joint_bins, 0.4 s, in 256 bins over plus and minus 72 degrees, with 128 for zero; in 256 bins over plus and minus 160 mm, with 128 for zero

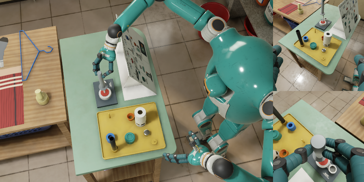R joints 103 86 -99 90 -64 39 -105, 605 -346 271, 56 33 -76, 51 -86 1, 16, tips 0 -17 145, 12 18 146, -12 14 146. L joints 52 64 -3 107 -72 82 -115, 464 190 384, 26 -77 -59, -95 -30 -4, 126, tips 0 75 145, 12 -74 147, -12 -74 147. Torso joints 479. Base. Camera 775 521 1660, -18 -44 -88, -90 44 -3

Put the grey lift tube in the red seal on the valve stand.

123 130 130 126 134 128 118 1 128 128 128 128 127 127 128 127 127 128 128 128 128 128 128 128 255 128 128 128 128 128 128 128 128 128 128 128 128 128
